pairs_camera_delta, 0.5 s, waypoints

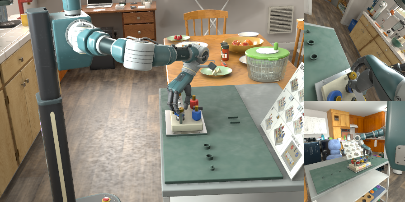R 113 27 1643, 5 93 36, -80 26 -55, 31, tips 15 24 124, 24 70 126, 6 70 125, -10 40 66, -21 39 60. Base. Camera 1548, -5 -93 -36

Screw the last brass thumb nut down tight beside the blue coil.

position x=+0 y=+2 z=+0 rotation rx=-0.1 ry=+0.2 rz=+0.0 grip=-14 thumb thumb_x=+0 thumb_y=+7 thumb_z=+0 index index_x=+0 index_y=-10 index_z=+0 middle middle_x=+0 middle_y=-8 middle_z=+0 ring ring_x=+0 ring_y=+0 ring_z=+0 little little_x=+0 little_y=+0 little_z=+0 | base forward=+0 left=+0 turn_left=+0.0
